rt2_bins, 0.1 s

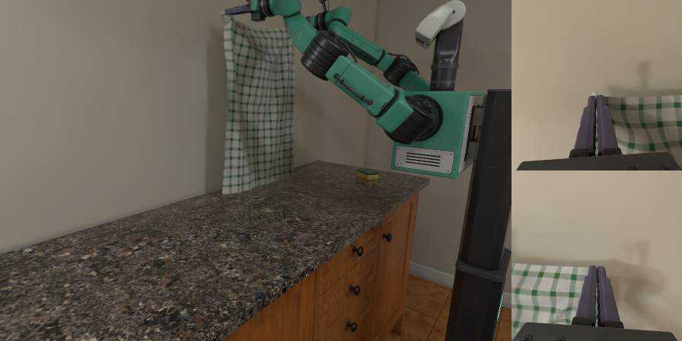R 684 -159 667, 100 0 0, 0 -100 0, 2. L 684 190 667, 99 10 0, 10 -99 0, 2. Camera -171 1014 405, 65 -72 -24, -75 -67 0

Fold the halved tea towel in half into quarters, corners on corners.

0 128 128 128 128 128 128 247 128 128 128 128 128 128 247
